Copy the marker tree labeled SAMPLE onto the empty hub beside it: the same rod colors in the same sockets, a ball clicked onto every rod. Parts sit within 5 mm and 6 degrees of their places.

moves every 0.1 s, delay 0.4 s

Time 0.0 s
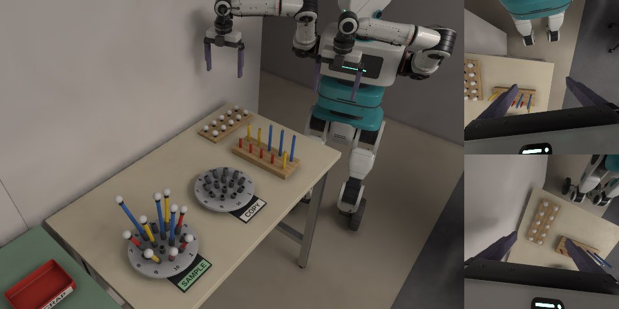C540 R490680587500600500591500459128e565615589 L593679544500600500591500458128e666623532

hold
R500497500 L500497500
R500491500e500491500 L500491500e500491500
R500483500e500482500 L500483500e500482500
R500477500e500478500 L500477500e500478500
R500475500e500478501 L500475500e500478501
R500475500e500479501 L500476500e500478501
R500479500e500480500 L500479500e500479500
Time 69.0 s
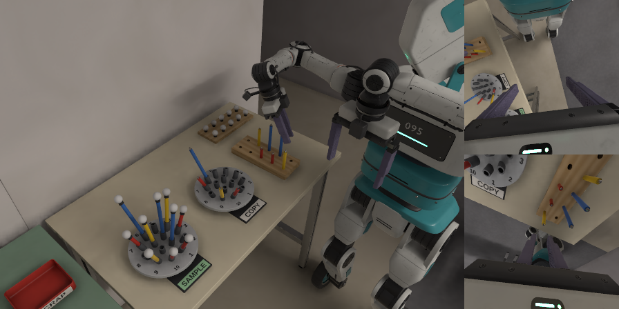C540 R550702506538591485534501594030e562655579 L577659419500600500566500425128e639603379

R500523501
R500532500
R500536500
R500535500
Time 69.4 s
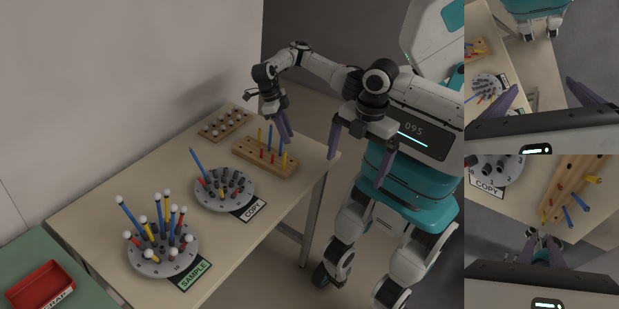C540 R550703506538591486534500594030e562655579 L577659419500600500566500425128e639603379

R500531500
R500527500
R500522500
R499512500e501504500
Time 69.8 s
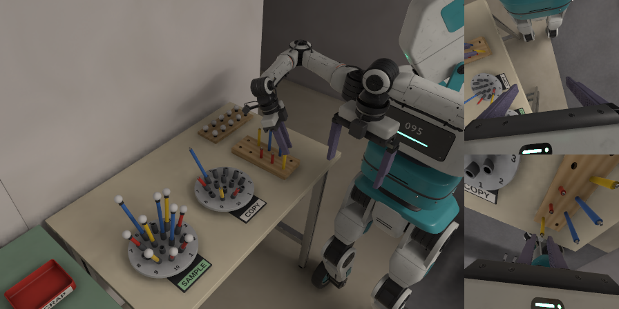C540 R550717507539591486534500594030e563654580 L577659419500600500566500425128e639603379

R499503500e501503501
Re501502500
R501500500500500500470
R500500500
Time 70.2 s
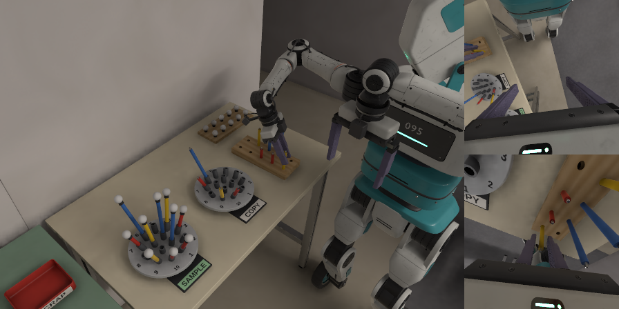C540 R550728507539591486534500594030e562653579 L577659419500600500566500425128e639603379

hold
hold
hold
hold
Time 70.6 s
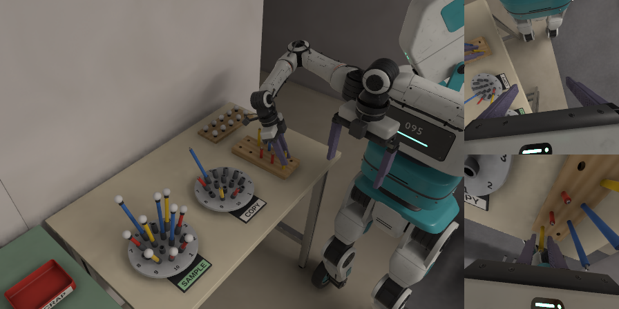C540 R550728507538591486534500594030e563654579 L577659419500600500566500425128e639603379

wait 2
R500489500
R500477500
R499468500
R498463499500501499500
R490459495501504499500
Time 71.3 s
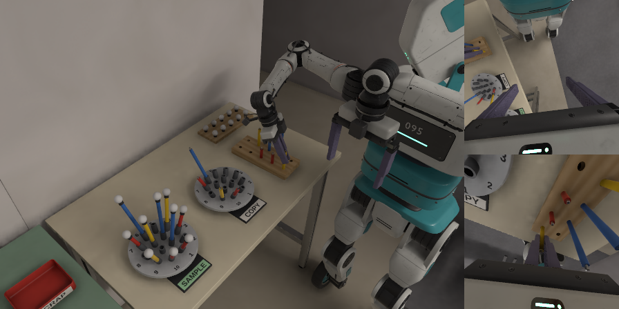C540 R550728507538591486534500594011e563654579 L577659419500600500566500425128e639603379

R480459491501507498500
R468467486501510497500
R459477483502513497500
R455486481502516497500
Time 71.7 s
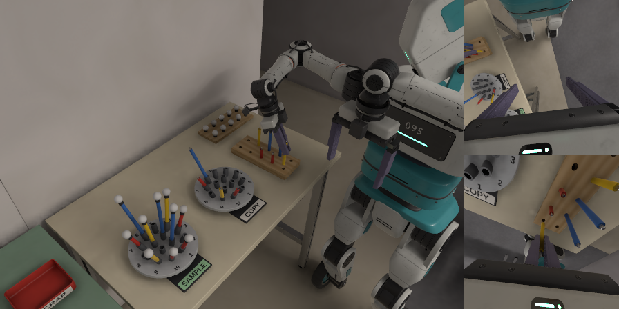C540 R549715506538591485535501594011e564654580 L577659419500600500566500425128e639603379

R453493479501517497500
R452498479501517498500
R451502479502517498500
R450506480502517498500
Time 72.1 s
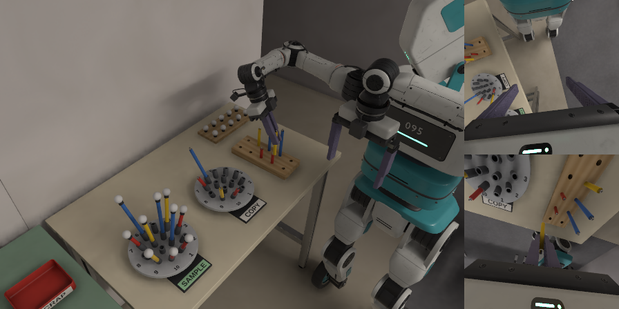C540 R536700501539590482548497588011e554652573 L577659419500600500566500425128e639603379

R451509480502517498500e479495470
R452512480502516498500
R452514480502516499500
R454518482502516499500
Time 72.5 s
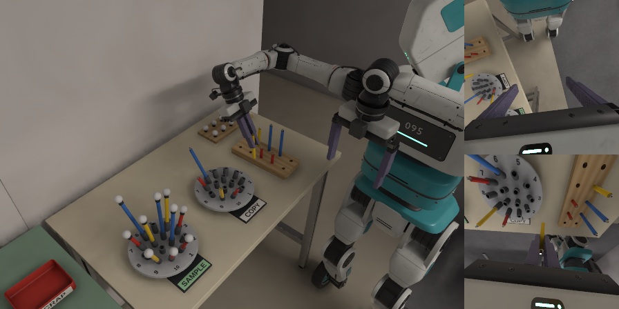C540 R516698492538589474568492573011e542650562 L577659419500600500566500425128e639603379

R458519484502515499500
R471520489501511499500
R485519494501506501500
R494512498
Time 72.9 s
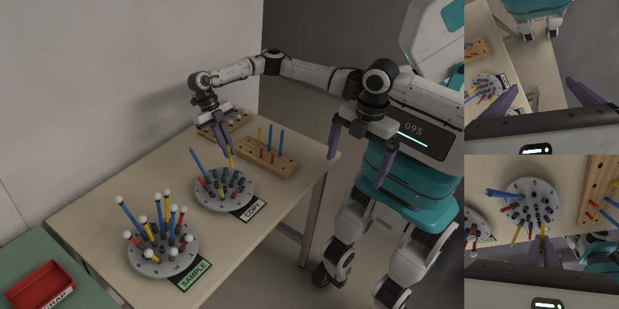C540 R495703483536588468583487554011e533649548 L577659419500600500566500425128e639603379

R498505500
R500501501500500500500
hold
R500500500
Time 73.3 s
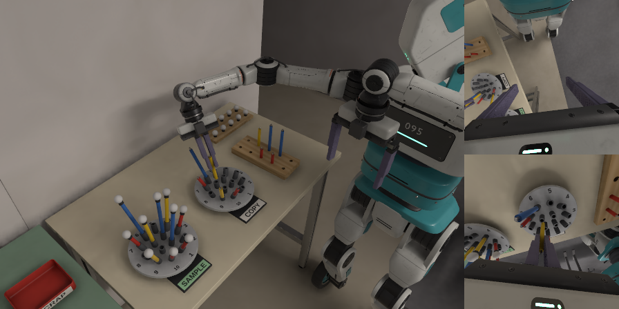C540 R483711478532588464590484540011e528651537 L577659419500600500566500425128e639603379

R500502500
R500504500
R501505500
R501505500
